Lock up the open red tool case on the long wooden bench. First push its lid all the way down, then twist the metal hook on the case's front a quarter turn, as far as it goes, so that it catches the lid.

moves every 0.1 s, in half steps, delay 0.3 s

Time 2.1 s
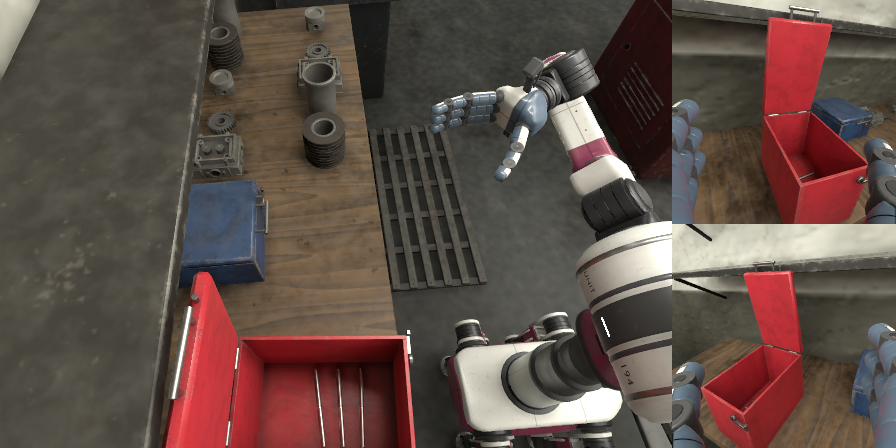C560 R550629364419507442442502582126t500425645i523574647m500574647r477574647e626676451 L559649224407507535535500594126t500576645i523426647m500426647r477426647e662692161

hold
R484504489
R461508470
R439512451500498500500
R423516439500496500500
R416516434500494500500
R414518433502494502500
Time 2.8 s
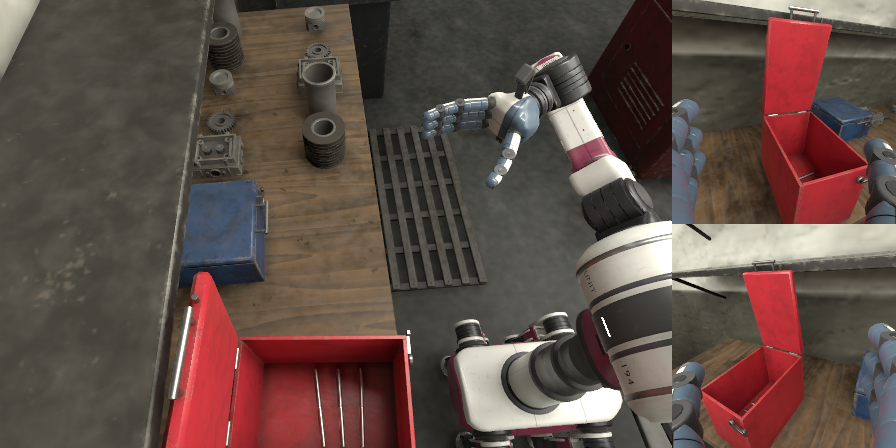C560 R545630360419507442442502582126t500425645i523574647m500574647r477574647e623674450 L559649224407507535535500594126t500576645i523426647m500426647r477426647e662692161

R413518435502492502500
R413518435502490502500
R411518435502488502500e422488453
R411518437502488502500e423494450
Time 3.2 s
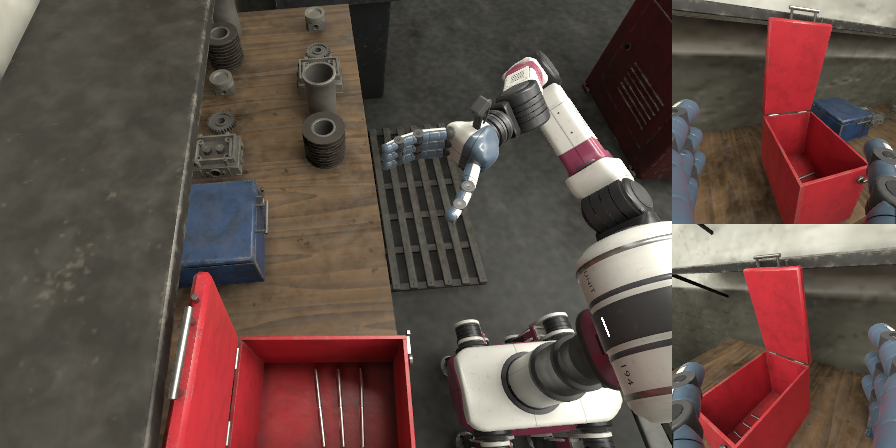C560 R527634346421508439438501579126t500425645i523574647m500574647r477574647e607667445 L559649224407507535535500594126t500576645i523426647m500426647r477426647e662691161

R408518438502486500500e427494446
R408516438502486502500e430490441
R408514438502486502500e433492437
R408514440502488502500e432498431
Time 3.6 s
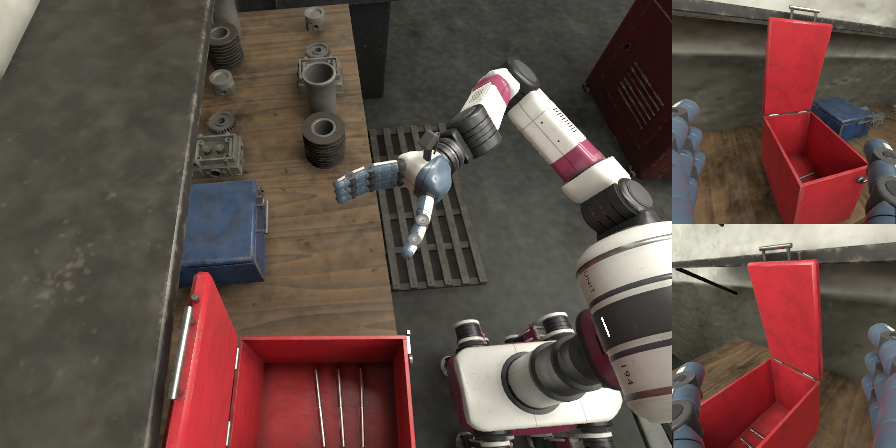C560 R508637332427508432431499573126t500425645i523574647m500574647r477574647e591664435 L559649224407507535535500594126t500576645i523426647m500426647r477426647e662692161

R408514440502490502500e432508425
R410510443500494502500
R419508449500498500500
R433504458
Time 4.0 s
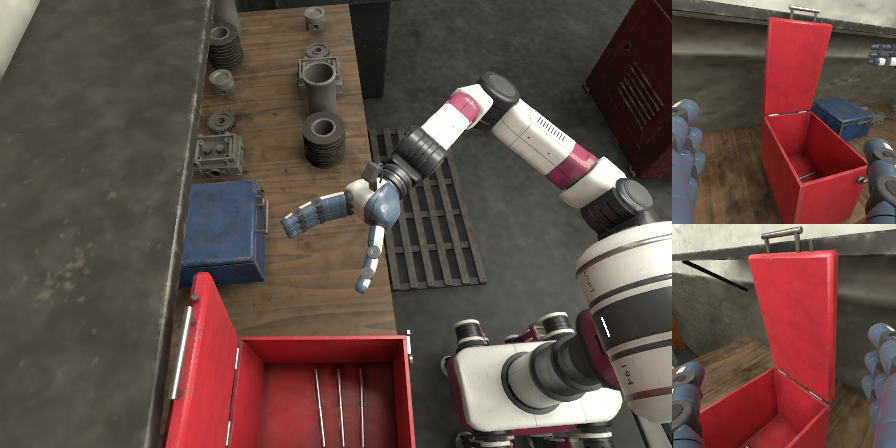C560 R489641318435509425424497565126t500425645i523574647m500574647r477574647e577662422 L559649224407507535535500594126t500576645i523426647m500426647r477426647e662691161

R458502475500500502500
R481500492
hold
hold
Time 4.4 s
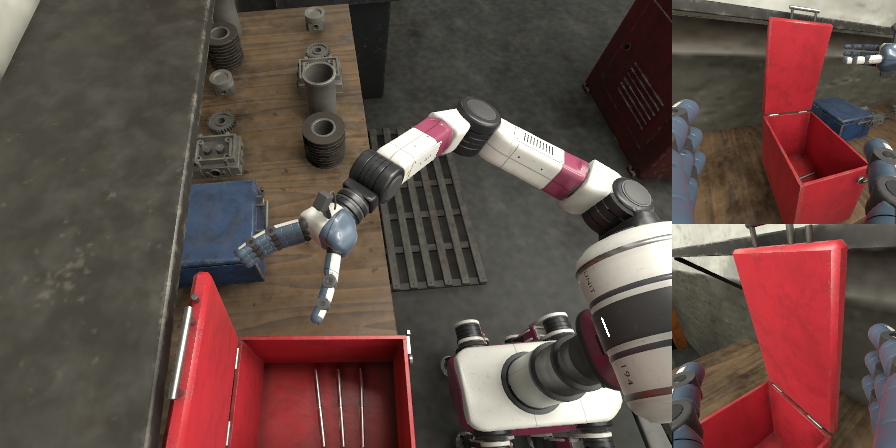C560 R474643308437510423423497563126t500425645i523574647m500574647r477574647e565665406 L559649224407507535535500594126t500576645i523426647m500426647r477426647e662691161

hold
hold
R476500489
R449498477
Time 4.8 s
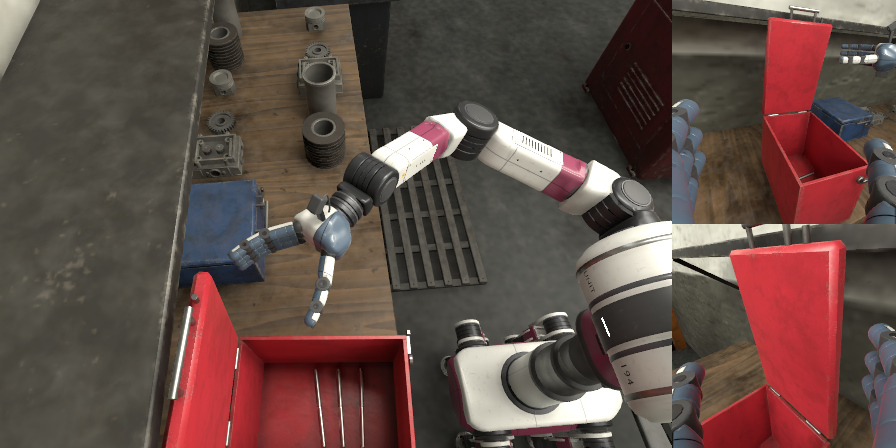C560 R473642308437509423423496563126t500425645i523574647m500574647r477574647e564665404 L559649224407507535535500594126t500576645i523426647m500426647r477426647e662692161

R433500466
R430502463
R440500463
R455500460
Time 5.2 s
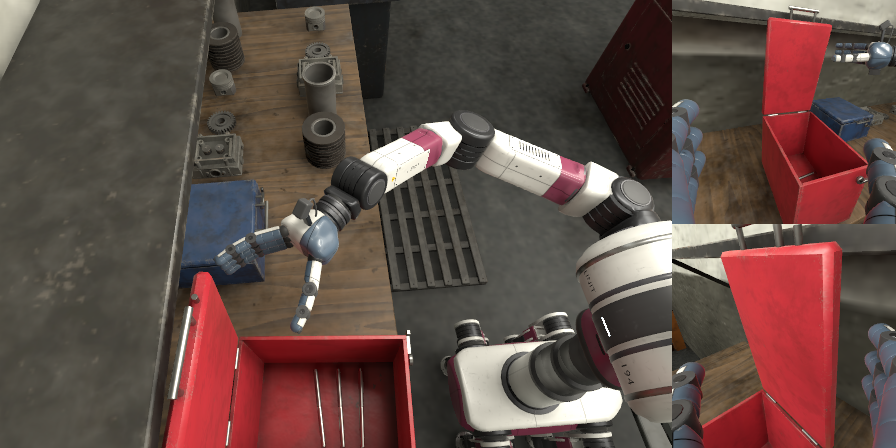C560 R466642305437509423422496563126t500425645i523574647m500574647r477574647e561666398 L559649224407507535535500594126t500576645i523426647m500426647r477426647e662691161

R477498461
R499498465500502500500
R522494482499500496500
R540492494500498490500
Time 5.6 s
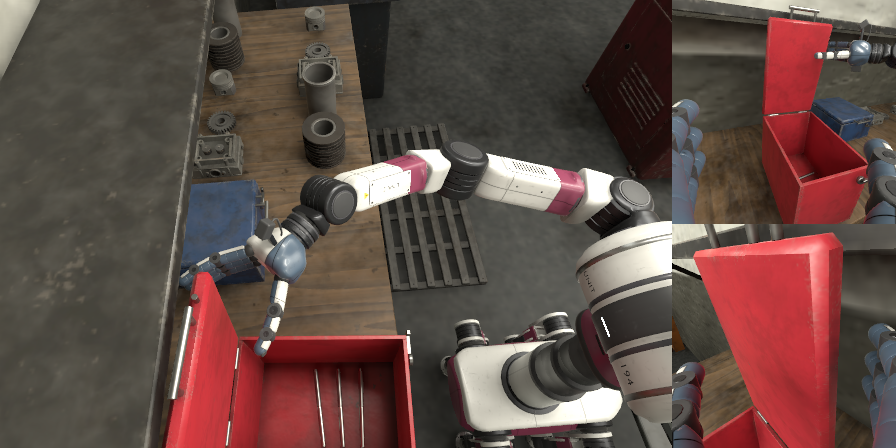C560 R455643296437509423422496563126t500425645i523574647m500574647r477574647e556667380 L559649224407507535535500594126t500576645i523426647m500426647r477426647e662691161

R551488502502492480500
R555486499504486472500
R553484499506482469500
R553486499507482467500r500497501
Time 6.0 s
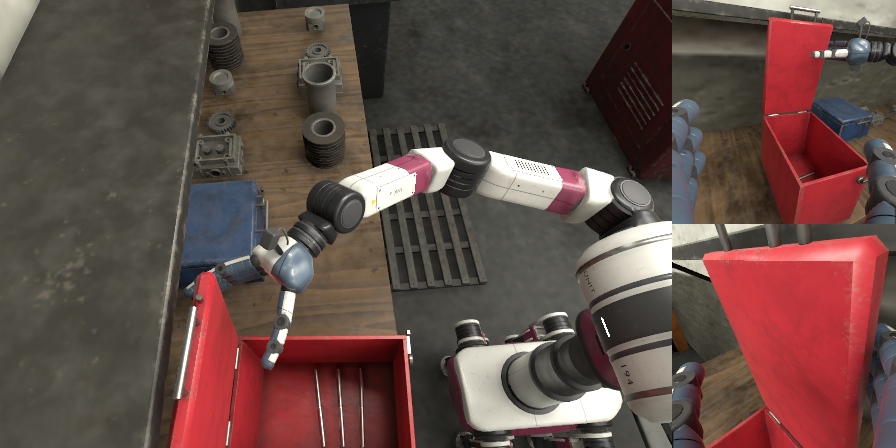C560 R460642293438512422422500562126t500425645i523574647m500574647r477575646e556665380 L559649224407507535535500594126t500576645i523426647m500426647r477426647e662692161

R556492497509480467500
R562500498510476471500
R575514495512474480500
R584528497513476488500r500501500
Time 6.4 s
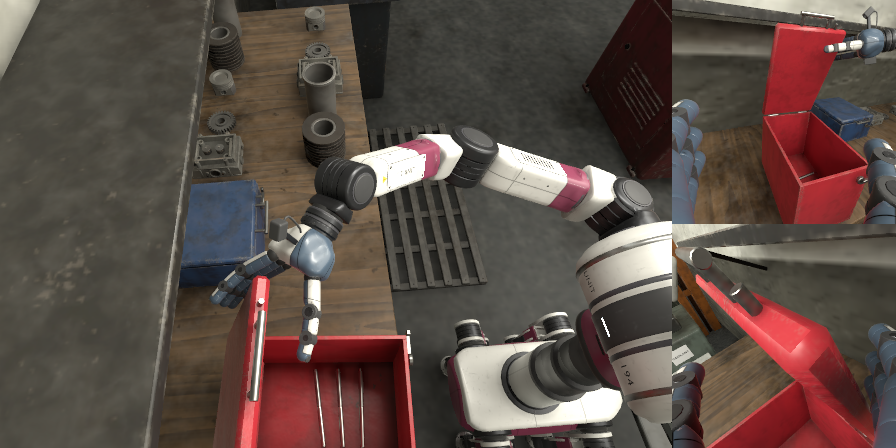C560 R472639293453528416417517553126t500425645i523574647m500574647r477575646e558659382 L559649224407507535535500594126t500576645i523426647m500426647r477426647e662692161

R586546497511482506500
R584562499508488522500
R580572500504492531500
R571576500501496535500r500499500
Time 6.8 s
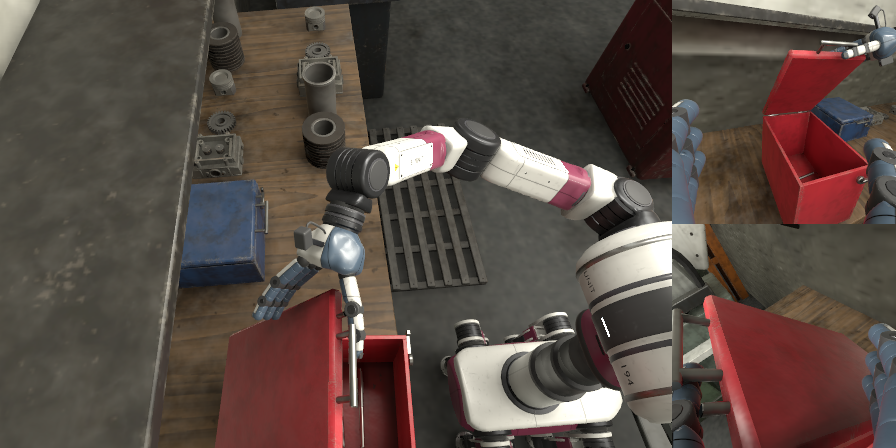C560 R488643292471540413411523540126t500424645i523574647m500574647r477574647e559658385 L559649224407507535535500594126t500576645i523426647m500426647r477426647e662692161

R563580501499498536500
R559586502499498536500
R553590501499498536500
R547592499501498537500
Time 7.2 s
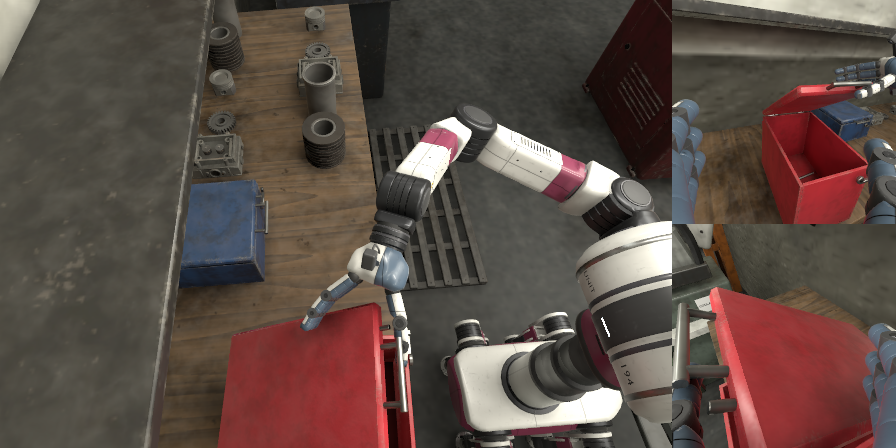C560 R504658292465535413407500538126t500424645i523574647m500574647r477574647e563666403 L559649224407507535535500594126t500576645i523426647m500426647r477426647e662692161

R541592498501498537500
R535590499499498535500
R525578499498498528500e508596512
R516562499500500522500
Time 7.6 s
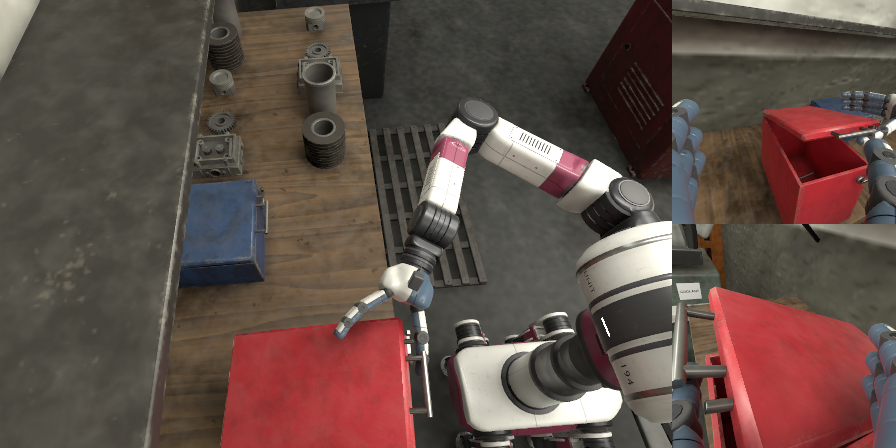C560 R514677292457524413411475537126t500424645i523574647m500574647r477574647e569674415 L559649224407507535535500594126t500576645i523426647m500426647r477426647e662692161

R511550498500500518500
R508540500499500514500
R506532499500500512500
R504528499500500510500
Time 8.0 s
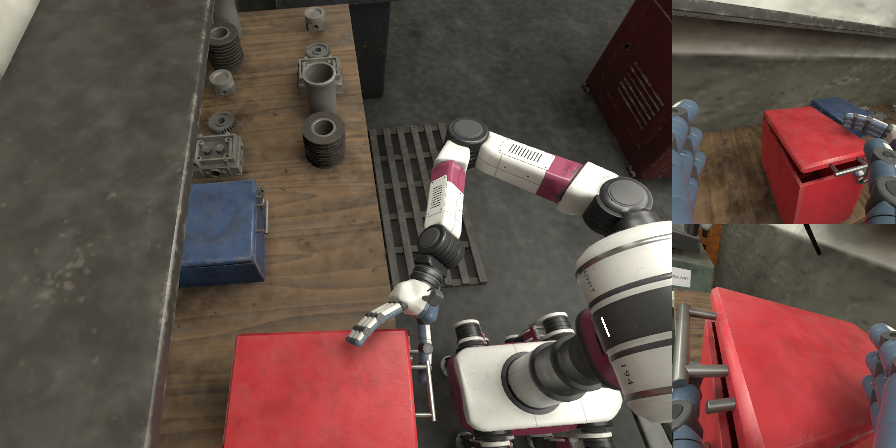C560 R519692292454514413417457537126t500424645i523574647m500574647r477574647e570692418 L559649224407507535535500594126t500576645i523426647m500426647r477426647e662691161

R502526498499500506500
R500522500499500504500
R500514502
hold
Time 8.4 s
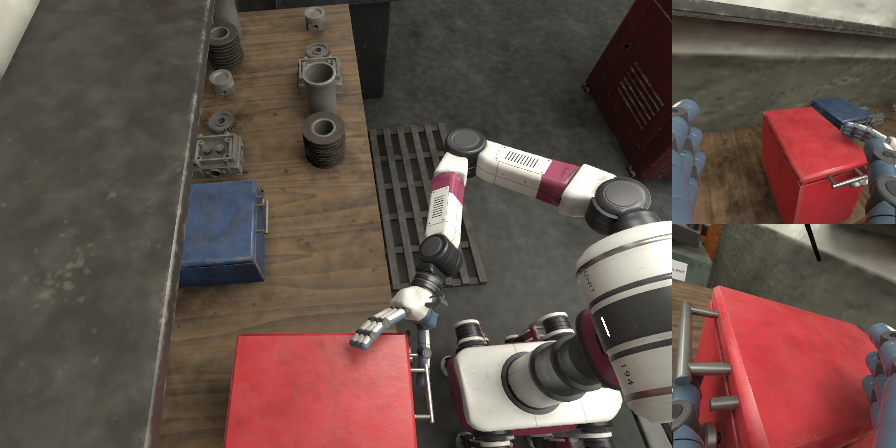C560 R520699292453510412422450537126t500424645i523574647m500574647r477574647e572701418 L559649224407507535535500594126t500576645i523426647m500426647r477426647e662691161

hold
hold
R504496521500502498500
R509494545502504498500
R514498562504508499500
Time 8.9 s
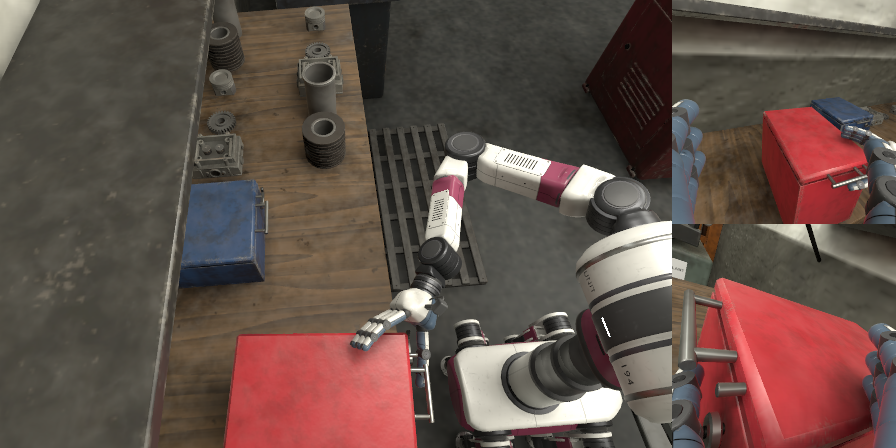C560 R520701292453509412422449537126t500424645i523574647m500574647r477574646e573704418 L559649224407507535535500594126t500576645i523426647m500426647r477426647e662691161

R515506564508512500500e543490550
R514518560511516498500e543502541
R512530551513518497500e536508532
R506540540513520497500
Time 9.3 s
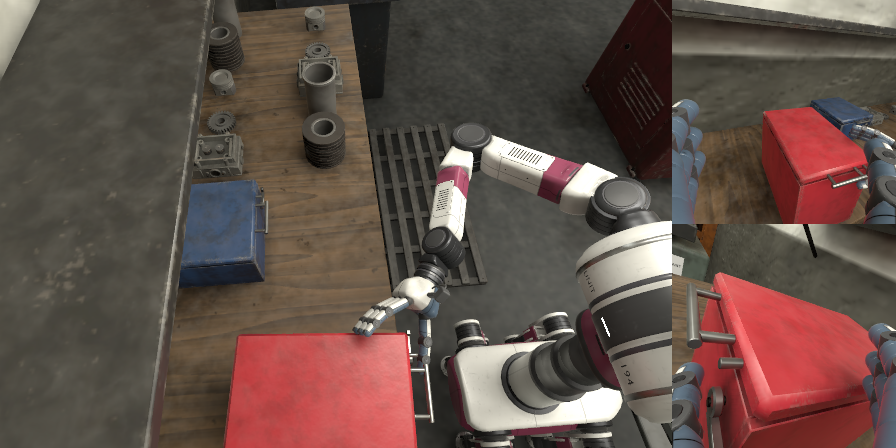C560 R522701300450511414423449538126t500424645i523574647m500574647r477574646e578702424 L559649224407507535535500594126t500576645i523426647m500426647r477426647e662692161

R496546528511518496500
R481534512509514498500
R469520500506508499500
R476506495
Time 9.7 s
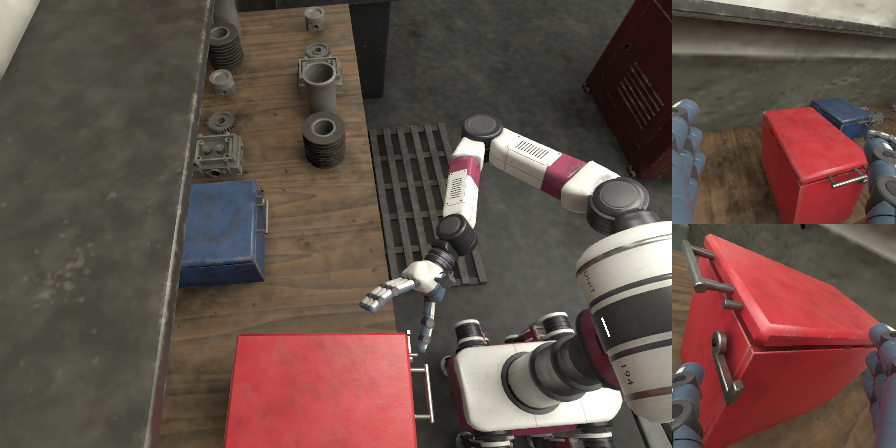C560 R524707311440519423427447544126t500424645i523574647m500574647r477574646e585703431 L559649224407507535535500594126t500576645i523426647m500426647r477426647e662692161

hold
hold
hold
R500488508
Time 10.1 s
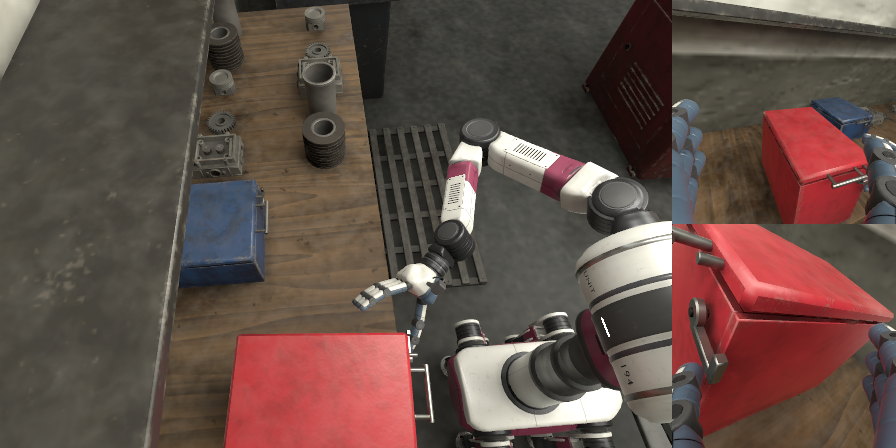C560 R519712313435523428430445546126t500424645i523574647m500574647r477574646e584705429 L559649224407507535535500594126t500576645i523426647m500426647r477426647e662692161

R501474516
R503464517
R502462511
R499460504e498480502
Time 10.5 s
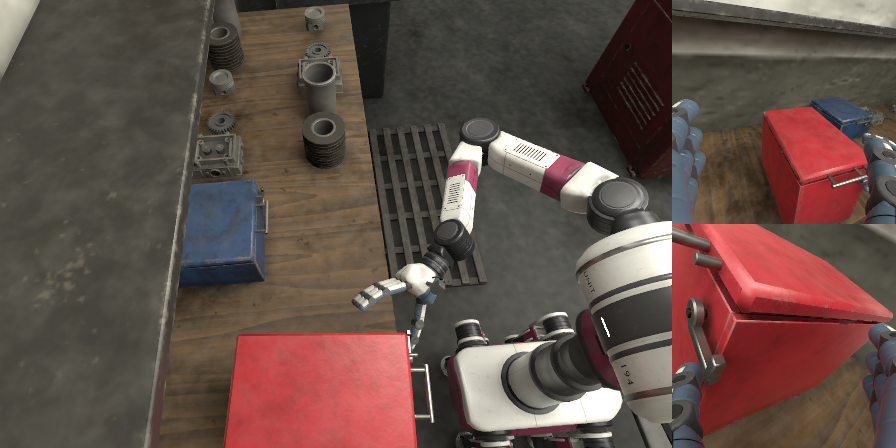C560 R519711313435523428430445546126t500424645i523574647m500574647r477574646e584704430 L559649224407507535535500594126t500576645i523426647m500426647r477426647e662692161

R498458500e494484499
R500460492
R499462485
R500466482t500502501
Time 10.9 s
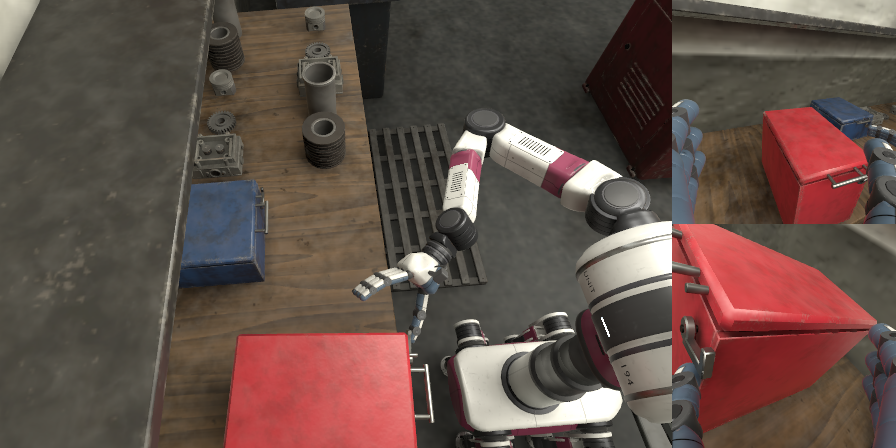C560 R519703316435523428430445546126t500423645i523574647m500574647r477574646e585698432 L559649224407507535535500594126t500576645i523426647m500426647r477426647e662691161

R500472480
R500480478
R500486482
R500494488
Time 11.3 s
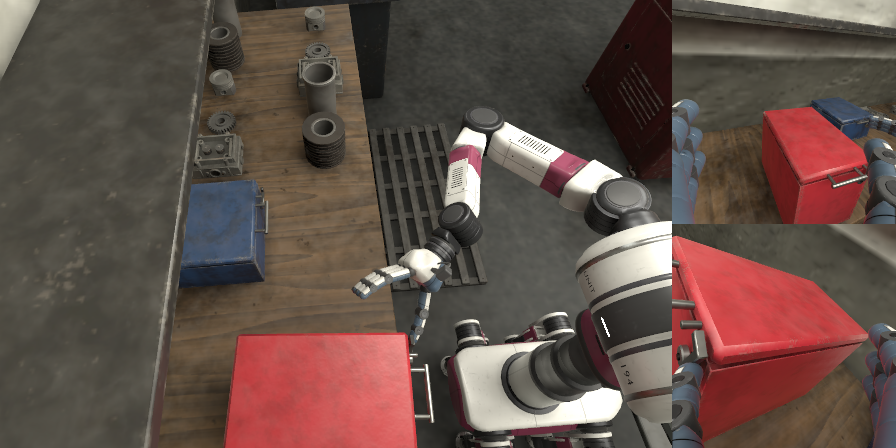C560 R519695313435523428430445546126t500423645i523574647m500574647r477574646e582695430 L559649224407507535535500594126t500576645i523426647m500426647r477426647e662692161

hold
R499498496498502500500
hold
hold
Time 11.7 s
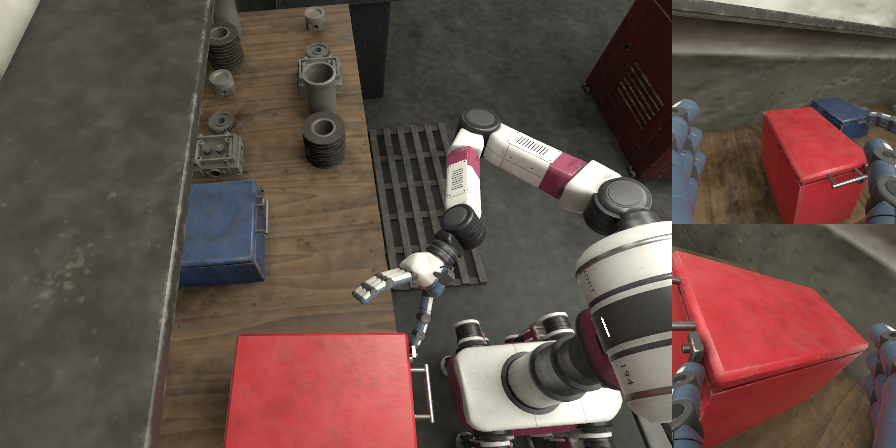C560 R519692310435523428430445545126t500424645i523574647m500574647r477574646e579693427 L559649225407507535535500594126t500576645i523426647m500426647r477426647e662692161

R514486501498498502500
R527472506496496501500t500501500
R539454500494494501500
R545440489495490503500t500499500e503476507
R544432484495490503500e496470497
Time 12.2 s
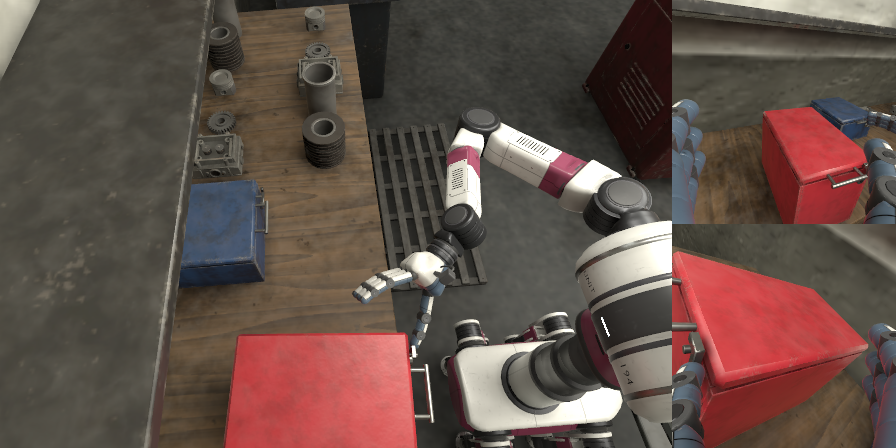C560 R520691310436523427430445545126t500425645i523574647m500574647r477574646e579693428 L559649224407507535535500594126t500576645i523426647m500426647r477426647e662692161

R540434484498490502500e495470497
R533444488498494502500e495470495
R524458493e495476495
R513478497
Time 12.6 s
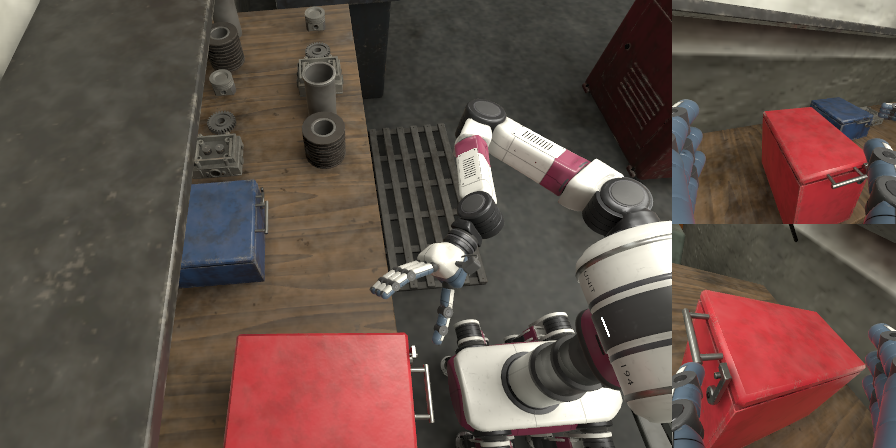C560 R529679309440519423428445543126t500424645i523574647m500574647r477574646e580687429 L559649224407507535535500594126t500576645i523426647m500426647r477426647e662692161

R504492499
hold
hold
hold
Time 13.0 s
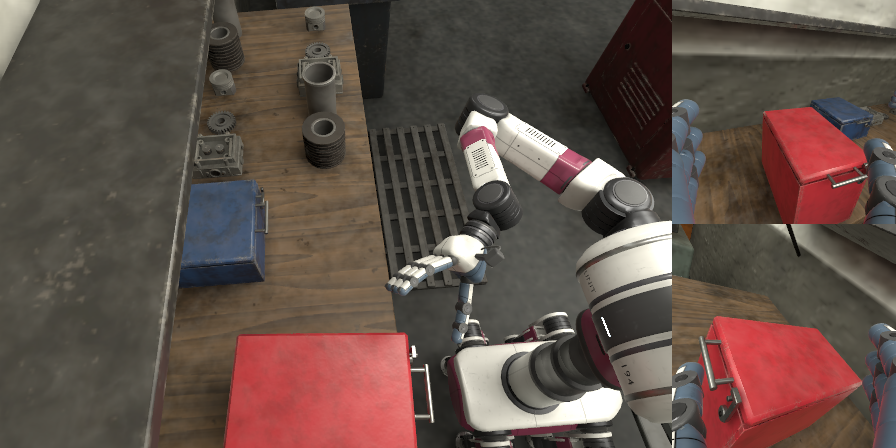C560 R535670307441518421427445541126t500424645i523574647m500574647r477574646e579682428 L559649224407507535535500594126t500576645i523426647m500426647r477426647e662691161

hold
hold
hold
hold
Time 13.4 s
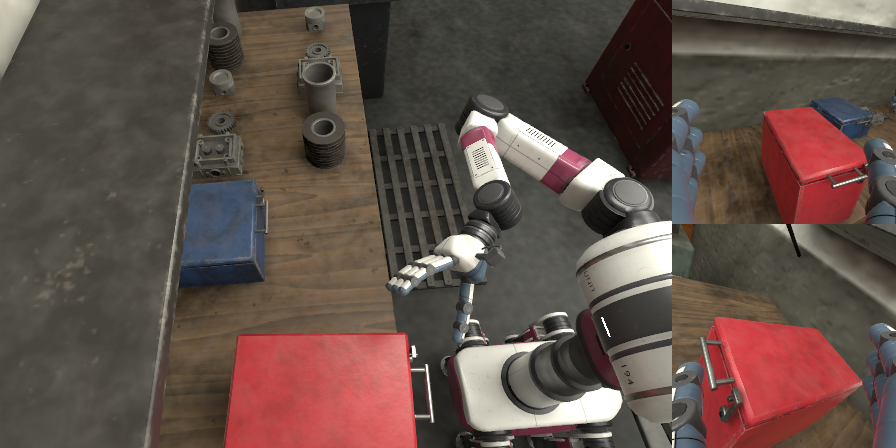C560 R535670307442518421427445541126t500424645i523574647m500574647r477574646e579682428 L559649224407507535535500594126t500576645i523426647m500426647r477426647e662691161

hold
hold
hold
hold
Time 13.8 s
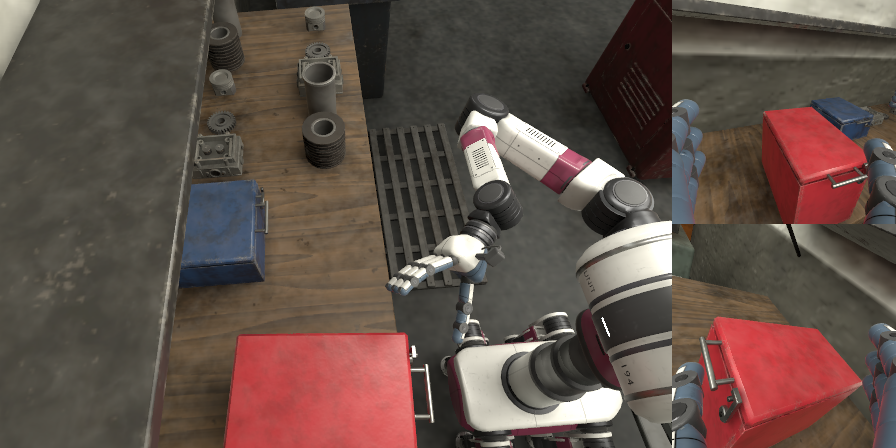C560 R535670307442518421427445541126t500424645i523574647m500574647r477574646e579682428 L559649224407507535535500594126t500576645i523426647m500426647r477426647e662691161

done
